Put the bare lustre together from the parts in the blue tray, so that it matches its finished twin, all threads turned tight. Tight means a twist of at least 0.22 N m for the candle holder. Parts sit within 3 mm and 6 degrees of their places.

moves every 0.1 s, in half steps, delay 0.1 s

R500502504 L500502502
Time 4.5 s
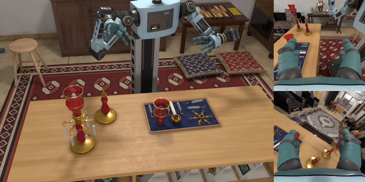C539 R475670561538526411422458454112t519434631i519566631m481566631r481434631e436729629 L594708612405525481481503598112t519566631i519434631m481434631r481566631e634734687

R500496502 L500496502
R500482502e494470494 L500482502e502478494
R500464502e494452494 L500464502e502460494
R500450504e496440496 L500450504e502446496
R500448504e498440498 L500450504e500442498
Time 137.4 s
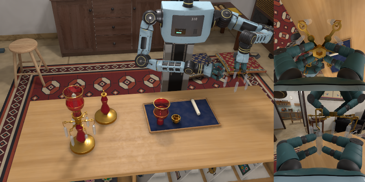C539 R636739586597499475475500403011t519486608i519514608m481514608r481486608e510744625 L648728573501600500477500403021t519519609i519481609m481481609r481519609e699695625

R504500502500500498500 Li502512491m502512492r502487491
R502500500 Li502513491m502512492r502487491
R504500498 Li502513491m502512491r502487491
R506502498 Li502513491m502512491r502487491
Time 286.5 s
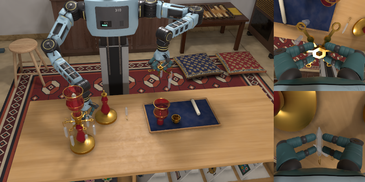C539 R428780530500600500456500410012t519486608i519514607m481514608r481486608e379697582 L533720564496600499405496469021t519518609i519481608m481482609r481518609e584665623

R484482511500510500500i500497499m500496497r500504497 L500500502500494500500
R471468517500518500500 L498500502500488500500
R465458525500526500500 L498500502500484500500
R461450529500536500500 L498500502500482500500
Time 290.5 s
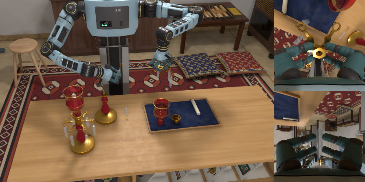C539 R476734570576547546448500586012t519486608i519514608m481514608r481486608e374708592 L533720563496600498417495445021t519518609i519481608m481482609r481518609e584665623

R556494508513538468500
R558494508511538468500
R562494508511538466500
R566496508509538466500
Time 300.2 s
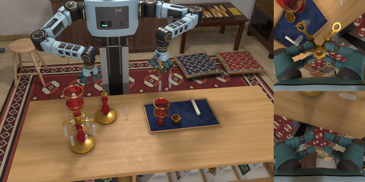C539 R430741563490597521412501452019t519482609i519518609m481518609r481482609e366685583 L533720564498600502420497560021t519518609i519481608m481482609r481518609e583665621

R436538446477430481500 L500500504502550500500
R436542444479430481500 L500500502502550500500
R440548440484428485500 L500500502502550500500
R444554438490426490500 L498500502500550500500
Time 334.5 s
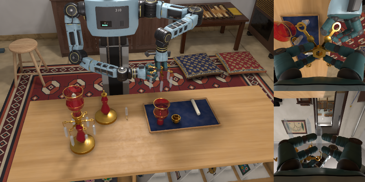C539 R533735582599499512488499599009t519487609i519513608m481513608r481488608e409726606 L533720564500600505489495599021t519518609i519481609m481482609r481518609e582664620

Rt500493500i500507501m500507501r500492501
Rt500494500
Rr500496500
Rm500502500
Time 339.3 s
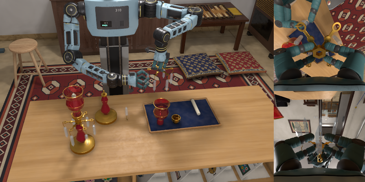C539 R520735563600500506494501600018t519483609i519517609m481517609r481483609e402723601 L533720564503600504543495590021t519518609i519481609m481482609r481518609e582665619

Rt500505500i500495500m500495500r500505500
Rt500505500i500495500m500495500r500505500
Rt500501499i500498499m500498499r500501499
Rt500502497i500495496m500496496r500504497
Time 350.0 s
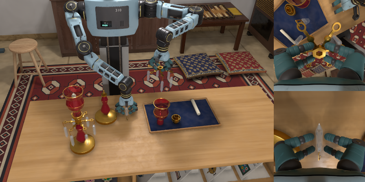C539 R485787546500600500600500509021t519481609i519518609m481519609r481481609e425702584 L533720564496600502409495540021t519518609i519481609m481482609r481518609e583665622

Rt500505500i500495500m500495500r500505500 Li501513492m501512492r501488492
Rt500505500i500495500m500495500r500505500 Li501513492m501512492r501488492
Rt500505500i500495500m500495500r500505500 Li501513492m501512492r501488492
Rt500500499i500500499m500495500r500503500 Li501513492m501512492r501488492
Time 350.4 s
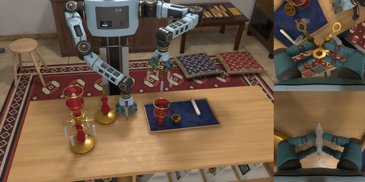C539 R485787546500600500600500509010t519487610i519513609m481513609r481487609e425702584 L533720564496600502409495540021t519518609i519481609m481482609r481518609e583665622

Rt500501498i500498498m500498498r500502498 Li501513492m501512492r501488492
Rt500503497i500495496m500496496r500504496 Li501513492m501512492r501488492
Li501513492m501512492r501488492
Ri500496498 Li501513492m501512492r501488492
Rt500502499m500497498r500503498 Li501513492m501512492r501488492
Li501513492m501512492r501488492
Li501513492m501512492r501488492
Li501513492m501512492r501488492
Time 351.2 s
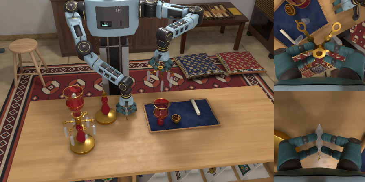C539 R485787546500600500600500509007t519489608i519512608m481511608r481489608e425702584 L533720564496600502409495540021t519518609i519481609m481482609r481518609e583665622

Li501513492m501512492r501488492
Li501513492m501512492r501488492
R498500500 Li501513492m501512492r501488492
R498498500 Li501513492m501512492r501488492
R498496500 Li501513492m501512492r501488492
R498494502 Li501513492m501512492r501488492
R498490502 Li501513492m501512492r501488492
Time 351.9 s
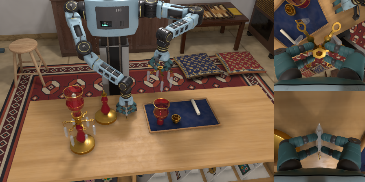C539 R484786546500600500600500509006t519489608i519511608m481511608r481489608e425701584 L533720564496600502409495540021t519518609i519481609m481482609r481518609e583665622

R500486502i500497498m500497498 Li501513492m501512492r501488492
R500482502 Li501513492m501512492r501488492
R500480502 Li501513492m501512492r501488492
R498476502 Li501513492m501512492r501488492
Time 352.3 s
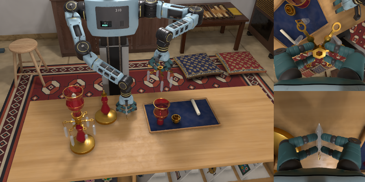C539 R485784546500600500600500509006t519489608i519511608m481511608r481489608e423701583 L533720564496600502409495540021t519518609i519481609m481482609r481518609e583665622

R498474502 Li501513492m501512492r501488492
R498474502 Li501513492m501512492r501488492
R498478502 Li501513492m501512492r501488492
Li501513492m501512492r501488492
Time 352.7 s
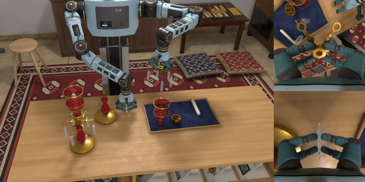C539 R485780546500600500600500509006t519489608i519511608m481511608r481489608e421699581 L533720564496600502409495540021t519518609i519481609m481482609r481518609e583665622

R498494502 Li501513492m501512492r501488492
Li501513492m501512492r501488492
Li501513492m501512492r501488492
Li501513492m501512492r501488492
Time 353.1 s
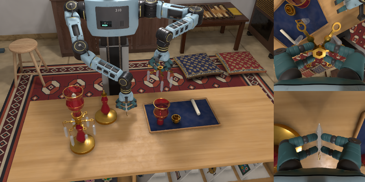C539 R485778546500600500600500509006t519489608i519511608m481511608r481489608e420699580 L533720564496600502409495540021t519518609i519481609m481482609r481518609e583665622

R498498502 Li501513492m501512492r501488492
R498490502500494500500 L496498508i501513492m501512492r501488492
R498480502500486500500 L495498516i501513492m501512492r501488492
R500466504500476500500 L495498524500498500500i501513492m501512492r501488492
R500458504500466500500 L495500530i501513492m501512492r501488492
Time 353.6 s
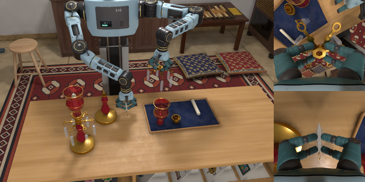C539 R485776546500600500599500513006t519489608i519511608m481511608r481489608e420698580 L532720565496600502409495540021t519518609i519481609m481482609r481518609e584665622

R500450506500454500500 L495500536i501513492m501512492r501488492
R500446504500446500500 L493500540i501513492m501512492r501488492
R502446506500440500500 L493500540500498498500i501513492m501512492r501488492
R500446506500438500500 L493500536i501513492m501512492r501488492
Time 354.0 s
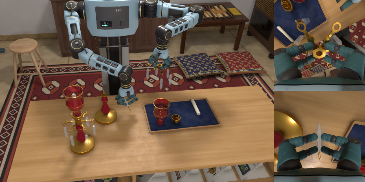C539 R485768547500600500593500537006t519489608i519511608m481511608r481489608e417695577 L532720570496600502408495540021t519518609i519481609m481482609r481518609e585665626

R502450508498438500500 L495500530i501513492m501512492r501488492
R502450508494438498500 L495498522i501513492m501512492r501488492
R502454510490440492500 Li501513492m501512492r501488492
R500456510486442486500 Li501513492m501512492r501488492
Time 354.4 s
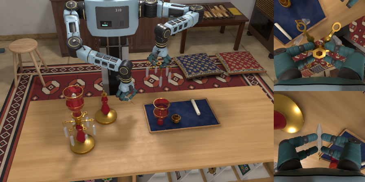C539 R486760548502600498575500566006t519489608i519511608m481511608r481489608e415691575 L531720575496600502408496539021t519518609i519481609m481482609r481518609e586665629

R500458512483444479500 L498500504t500491494i501513492m501512492r501488492
R500458512483446473500 Li501513492m501512492r501488492
R502460512483446469500 Li501513492m501512492r501488492
R502460512483448467500 Li501513492m501512492r501488492
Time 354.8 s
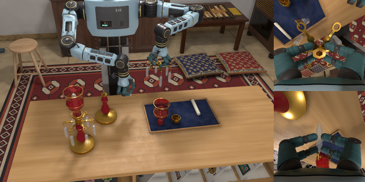C539 R486753549515599492551500586006t519489608i519511608m481511608r481489608e406688573 L531720575496600502408496539021t519518609i519481609m481482609r481518609e586665629

R502462512485450463500 Li501513492m501512492r501488492
R502462514487452460500 Li501513492m501512492r501488492
R502462514489454458500 Li501513492m501512492r501488492
R504462514492456456500 Li501513492m501512492r501488492
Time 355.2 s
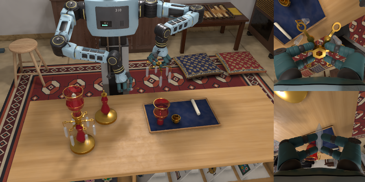C539 R487747551536593491525500597006t519489608i519511608m481511608r481489608e395688573 L531720575496600502408496539021t519518609i519481609m481482609r481518609e586665629

R506462514494458452500 Li501513492m501512492r501488492
R507466516496460450500 Li501513492m501512492r501488492
R507466516498464446500 Li501513492m501512492r501488492
R509466516500468444500i500496497 Li501513492m501512492r501488492
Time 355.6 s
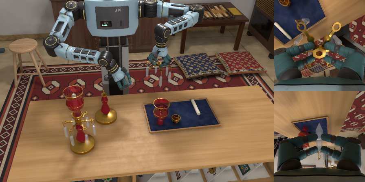C539 R489740553560580499502499600006t519489608i519511608m481511608r481489608e384690576 L531720575496600502408496539021t519518609i519481609m481482609r481518609e586665629

R511468516502478442500 Li501513492m501512492r501488492
R515468517504486438500 Li501513492m501512492r501488492
R521472519506494436500 Li501513492m501512492r501488492
R525476519508498436500 Li501513492m501512492r501488492
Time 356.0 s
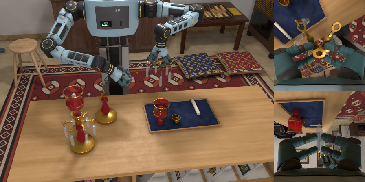C539 R492734556581557509489500599005t519489608i519511608m481511608r481489608e378697582 L531720575496600502408496539021t519518609i519481609m481482609r481518609e586665629

R531480521508500436500 Li501513492m501512492r501488492
R537486521508502436500 Li501513492m501512492r501488492
R545492522508502436500 Li501513492m501512492r501488492
R553498522506502440500 Li501513492m501512492r501488492
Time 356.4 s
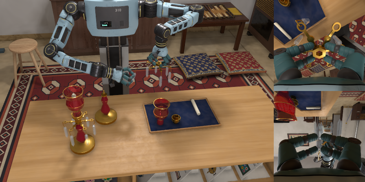C539 R498730559596526512488500599005t519489608i519511608m481511608r481489608e379709591 L531720575496600502408496539021t519518609i519481609m481482609r481518609e586665629

R559502522506502452500 Li501513492m501512492r501488492
R563504520503502466500 Li501513492m501512492r501488492
R559506518503502480500 Li501513492m501512492r501488492
R549506516 Li501513492m501512492r501488492
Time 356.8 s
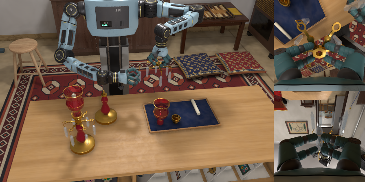C539 R508729562599501512488500599005t519489608i519511608m481511608r481489608e390721600 L531720575496600502408496539021t519518609i519481609m481482609r481518609e586665629

R532504511 Li501513492m501512492r501488492
Li501513492m501512492r501488492
Li501513492m501512492r501488492
Li501513492m501512492r501488492
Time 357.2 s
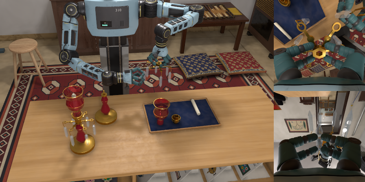C539 R513730564599498511489500599006t519489608i519511608m481511608r481489608e396723602 L531720575496600502408496539021t519518609i519481609m481482609r481518609e586665629

Li501513492m501512492r501488492
Li501513492m501512492r501488492
R504502504 Li501513492m501512492r501488492
R514504506 Li501513492m501512492r501488492
R524506509500498500500 Li501513492m501512492r501488492
R532506509500498502500 Li501513492m501512492r501488492
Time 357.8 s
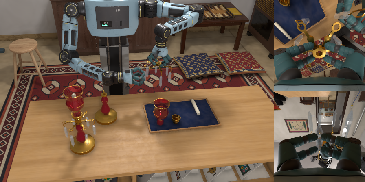C539 R514730564599499511489500599006t519489608i519511608m481511608r481489608e397723601 L531720575496600502408496539021t519518609i519481609m481482609r481518609e586665629

R532506509 Li501513492m501512492r501488492
R526504507 Li501513492m501512492r501488492
R516506505 Li501513492m501512492r501488492
Li501513492m501512492r501488492
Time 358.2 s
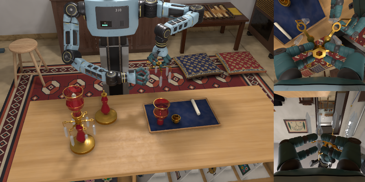C539 R519730565599499512488499599006t519489608i519511608m481511608r481489608e401723601 L531720575496600502408496539021t519518609i519481609m481482609r481518609e586665629

R502508502 Li501513492m501512492r501488492
R500512502 Li501513492m501512492r501488492
R498516502 Li501513492m501512492r501488492
R498518502 Li501513492m501512492r501488492
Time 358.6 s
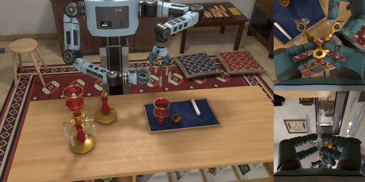C539 R520731565599499512488500599006t519489608i519511608m481511608r481489608e402723601 L531720575496600502408496539021t519518609i519481609m481482609r481518609e586665629

R498516502 Li501513492m501512492r501488492
R498514502 Li501513492m501512492r501488492
Li501513492m501512492r501488492
Li501513492m501512492r501488492
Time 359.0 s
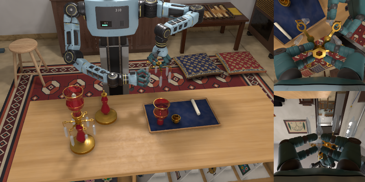C539 R520734565599499512488499599006t519489608i519511608m481511608r481489608e403724602 L531720575496600502408496539021t519518609i519481609m481482609r481518609e586665629

Li501513492m501512492r501488492
R498502502 Li501513492m501512492r501488492
Li501513492m501512492r501488492
Li501513492m501512492r501488492
Li501513492m501512492r501488492
R496500500500498500500 Li501513492m501512492r501488492
Li501513492m501512492r501488492
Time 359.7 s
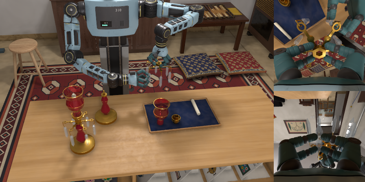C539 R520734565599499512488499599006t519489608i519511608m481511608r481489608e403724602 L531720575496600502408496539021t519518609i519481609m481482609r481518609e586665629

R496502500 Li501513492m501512492r501488492
R496504500500498500500 Li501513492m501512492r501488492
Li501513492m501512492r501488492
Li501513492m501512492r501488492
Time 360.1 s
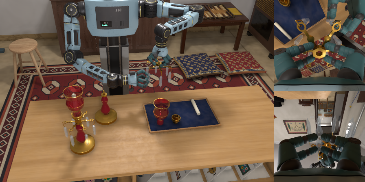C539 R520735565599500513487499599006t519489608i519511608m481511608r481489608e403723601 L531720575496600502408496539021t519518609i519481609m481482609r481518609e586665629

Li501513492m501512492r501488492
Li501513492m501512492r501488492
Li501513492m501512492r501488492
Li501513492m501512492r501488492
Rt500501500i500498499m500499500r500502499 Li501513492m501512492r501488492
R498500502t500500499i500500499m500500501r500500501 Li501513492m501512492r501488492
Rt500498500i500502500m500502500r500498500 Li501513492m501512492r501488492
Li501513492m501512492r501488492
